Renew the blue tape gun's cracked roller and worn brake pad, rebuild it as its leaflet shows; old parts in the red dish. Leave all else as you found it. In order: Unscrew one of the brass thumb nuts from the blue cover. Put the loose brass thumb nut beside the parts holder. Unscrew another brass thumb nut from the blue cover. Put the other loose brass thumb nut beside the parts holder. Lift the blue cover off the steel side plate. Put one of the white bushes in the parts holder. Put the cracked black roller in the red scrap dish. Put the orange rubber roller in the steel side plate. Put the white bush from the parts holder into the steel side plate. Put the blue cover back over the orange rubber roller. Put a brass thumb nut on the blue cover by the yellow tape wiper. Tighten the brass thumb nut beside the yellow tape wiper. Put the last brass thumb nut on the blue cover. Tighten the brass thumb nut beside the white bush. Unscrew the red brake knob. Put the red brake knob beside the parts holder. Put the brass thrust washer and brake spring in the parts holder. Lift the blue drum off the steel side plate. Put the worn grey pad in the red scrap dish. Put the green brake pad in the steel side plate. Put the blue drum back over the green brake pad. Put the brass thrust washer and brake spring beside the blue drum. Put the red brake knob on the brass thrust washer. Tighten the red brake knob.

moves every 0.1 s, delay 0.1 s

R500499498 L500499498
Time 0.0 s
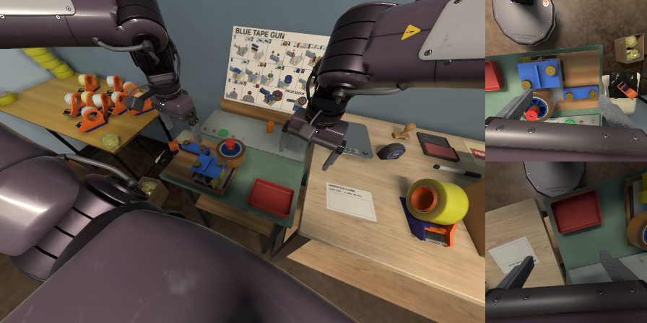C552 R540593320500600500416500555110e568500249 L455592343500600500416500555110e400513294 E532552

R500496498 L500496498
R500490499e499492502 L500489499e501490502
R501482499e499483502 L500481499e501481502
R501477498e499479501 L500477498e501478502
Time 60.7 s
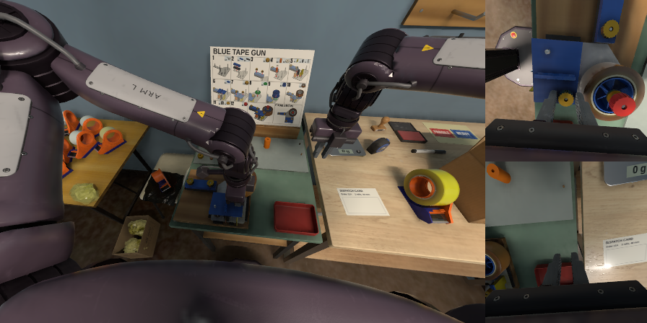C553 R561608333500600500599500489016e603521273 L495629306500600500524500597030e428527310 E506553

L500499499501558500500
L499499499501558500500e505488495
L499500499500559500500
L499499499500559500500e506488494
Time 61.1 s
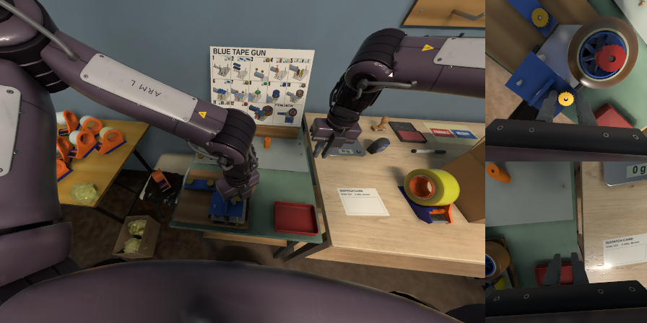C553 R561608333500600500599500489016e603521273 L495629306500600500591500542030e431522308 E506553

L499499499500558500500
L499500499500558500500e507488494
L499500499500559500500
L499499499500558500500
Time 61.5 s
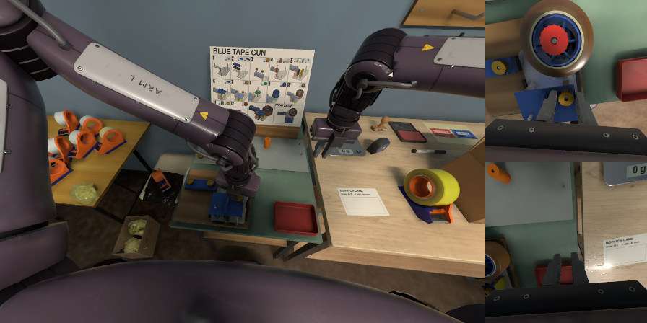C553 R561608333500600500599500489016e603521273 L496629306500600500589500455030e434517305 E506553

L499499499500558500500e507488493
L499499499500559499500
L499500499500558500500e509488492
L499500499500558500500
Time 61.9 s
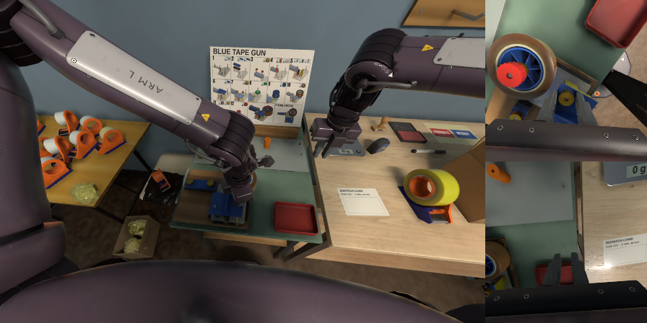C553 R561608333500600500599500489016e603521273 L495629306500600500520500402030e437511302 E506553

L500499499500558500500
L499499499500559500500e511489490
L499499499500559500500
L499499499500558500500
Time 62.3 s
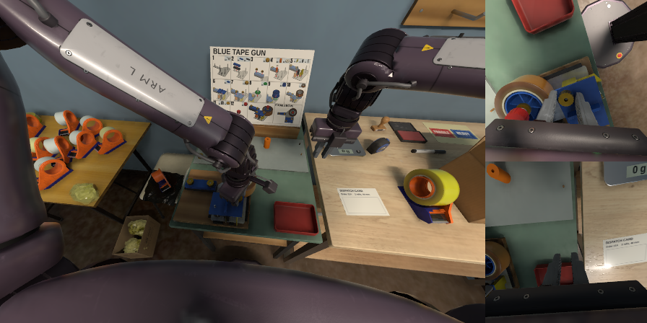C553 R561608333500600500599500489016e603521273 L495629306500600500436500423030e441506297 E506553

L499500499500558500500e512490490
L499500499500554500484
L499499499500534500500
hold
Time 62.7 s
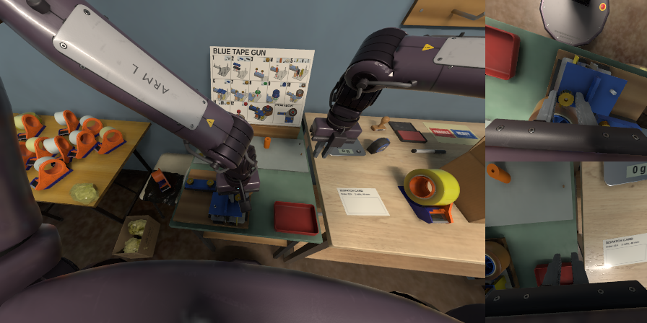C553 R561608333500600500599500489016e603521273 L495628306500600501400500499030e446501293 E506553

hold
hold
L499500499500500500500
hold
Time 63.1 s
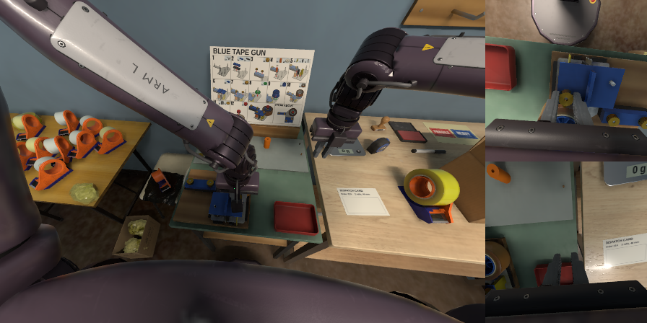C553 R561608333500600500599500489016e603521274 L495628306500600500400500509022e446501292 E506553

hold
L499500499500475500490
L499500499500450500500e491509511
L499500499500442499500
L499500499500442499500
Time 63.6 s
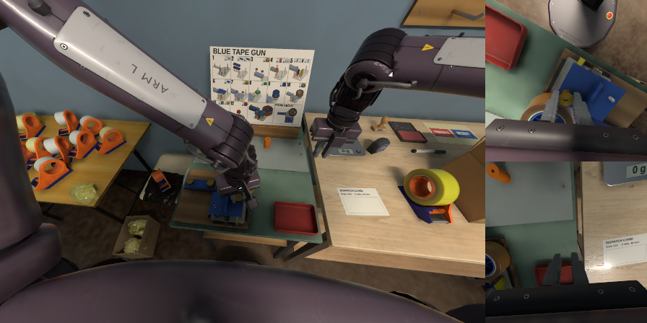C553 R561608333500600500599500489016e603521273 L495628306500600500408500462022e444503294 E506553

L499500499500442499500e489512511
L499500499500442499500
L499500499500441500500
L499500499500441500500e491513510
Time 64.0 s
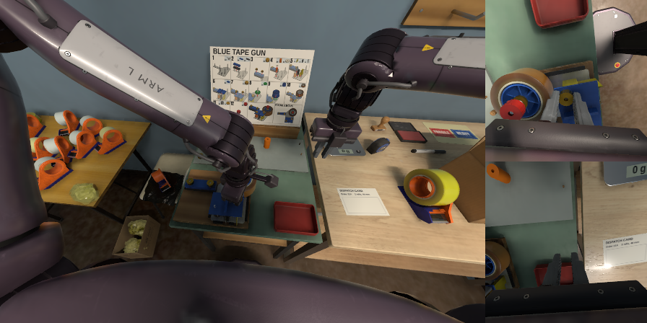C553 R561608333500600500599500489016e603521273 L495628306500600500472500404022e439508299 E506553

L499500499500441500500
L499500499500441500500
L499500499500442500500e493512508
L499500499500442499500
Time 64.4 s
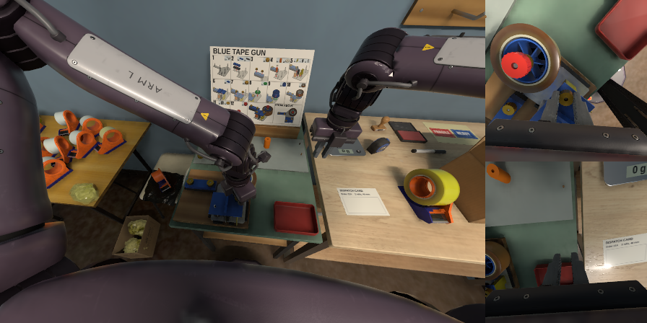C553 R561608333500600500599500489016e603521273 L495628306500600500558500419022e435513303 E506553

L499500499500441500500
L499500499500442500500e495512507
L499500499500442500500
L499500499500441500500
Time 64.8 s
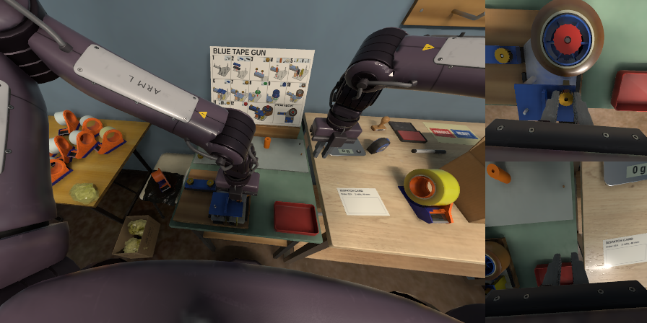C553 R561608333500600500599500489016e603521273 L495628306500600500600500494022e432519306 E506553

L499500499500441500500e495512506
L499500499500442500500
L499500499500442500500e496511505
L499500499500441500500
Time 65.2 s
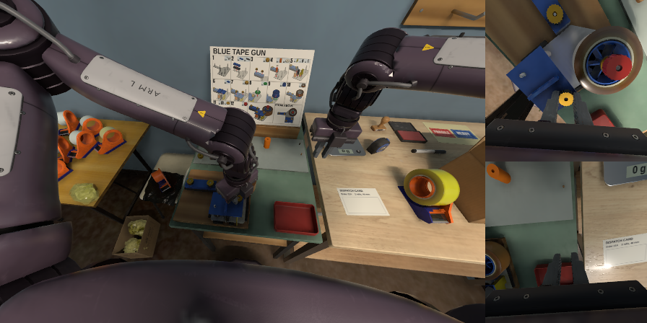C553 R561608333500600500599500489016e603521273 L495628306500600500567500574022e430524309 E506553

L499500499500441500500
L499500499500442500500e497511504
L499500499500442500500
L499500499500441500500
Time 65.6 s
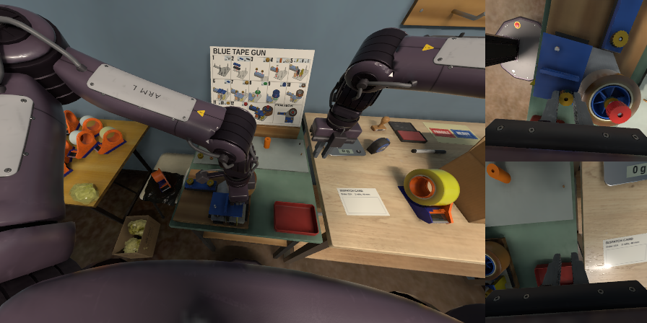C553 R561608333500600500599500489016e603521273 L495628306500600500484500599022e428529311 E506553

L499500499500441500500e497511504
L499500499500445500514
L499500499500466500508
hold
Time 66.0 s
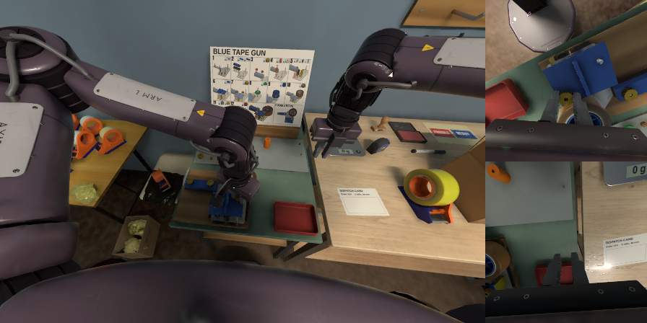C553 R561608333500600500599500489016e603521273 L495628306500600500416500555022e427534312 E506553

hold
L500499499500504500500
L500499499500525500500e502492498
L499499499500547499500
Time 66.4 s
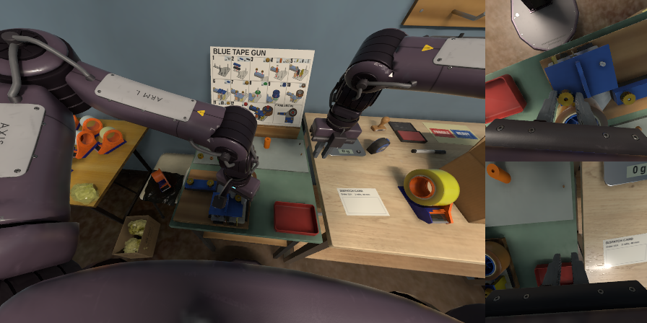C553 R561608333500600500599500489016e603521273 L496628306500600500418500558030e427535312 E506553

L499499498500557499500
L499500499500558500500e504489497
L500500499501559500500
L500499499501559500500
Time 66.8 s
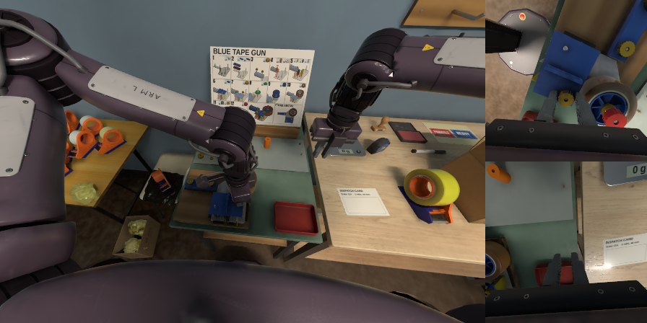C553 R561608333500600500599500489016e603521273 L495628306500600500490500600030e428530311 E506553

L499499499500558500500e505489496
L499499499500558500500
L499499499500559500500
L499500499500559500500e506489495
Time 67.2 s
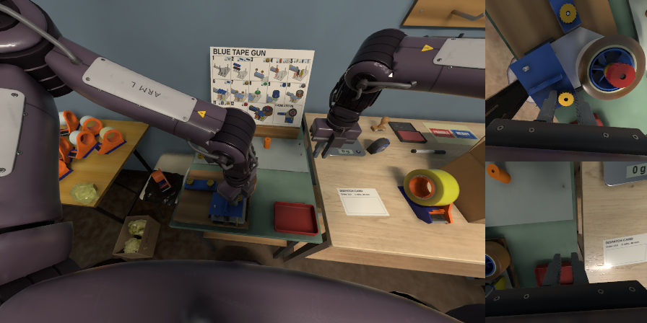C553 R561608333500600500599500489016e603522273 L495628306500600500572500569030e429525309 E506553

L500500500500558500500
L500499499500558500500
L499499499500558499500e506487493
L499499499500558499500
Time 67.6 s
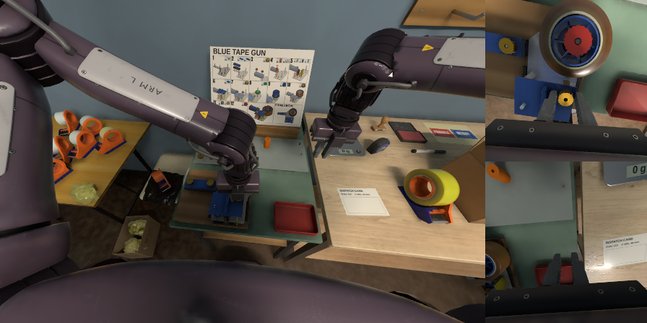C553 R561608333500600500599500489016e603521273 L496628306500600500599500487030e432520307 E506553

L499499499501559500500
L499500499501559500500
L499500499500558500500e508488493
L499499499500558500500
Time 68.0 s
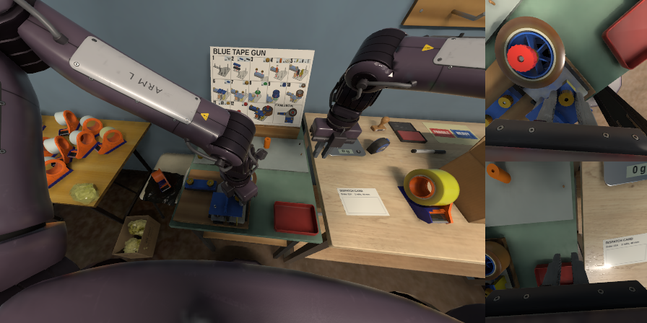C553 R561608333500600500599500489016e603521273 L495629306500600500552500414030e435514304 E506553

L499499499500559500500
L499499498500558500500e509489491
L499499499500558500500
L499500499500558500500
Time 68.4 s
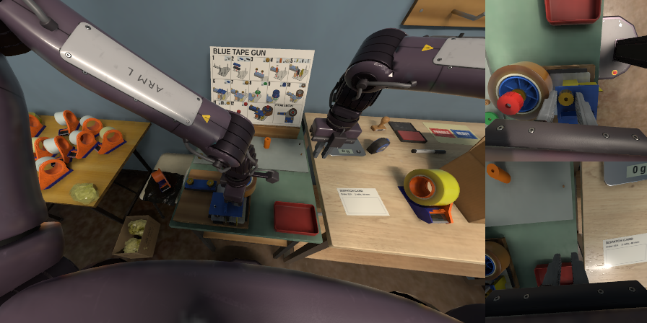C553 R561608333500600500599500489016e603521273 L495628306500600501465501406030e439509300 E506553

L500500499499558500500e511489491
L499499499500559500500
L499499500500558500500
L499500499500554500484
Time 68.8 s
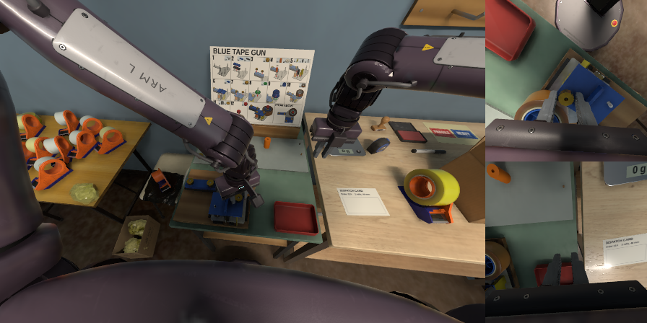C553 R561608333500600500599500489016e603521273 L495628306500600500405500469030e443503295 E506553

L499500499500534500500
L499499499500511500500
hold
hold
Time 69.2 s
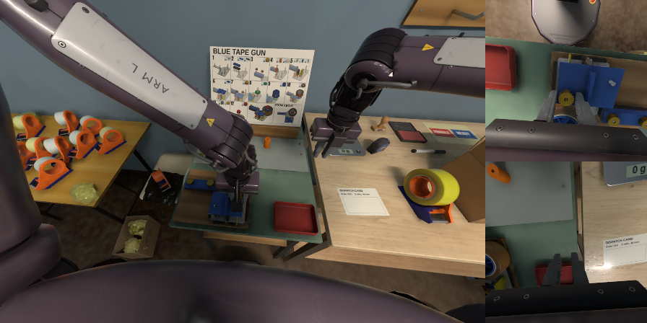C553 R561608333500600500599500489016e603521273 L495628306500600500400500509029e446501293 E506553

hold
hold
hold
L499499499500475500500e497503504
L499499499500450500500
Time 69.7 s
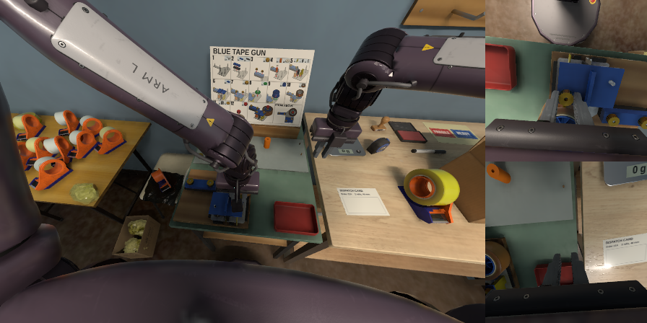C553 R561608333500600500599500489016e603521273 L495628306500600500400500504023e446501293 E506553

L499499499500443500500
L499499499500442499500
L499499499500441500500e490511511
L499499499500442500500
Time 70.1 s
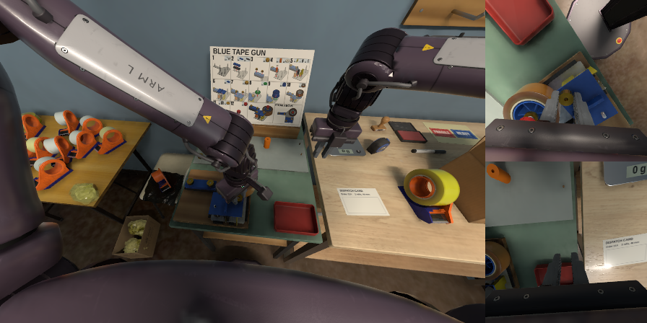C553 R561608333500600500599500489016e603521273 L495628306500600500433500426023e441506297 E506553

L499499499500441500500
L499499499500441500500e492512509
L499499499500442500500
L499499499500442500500
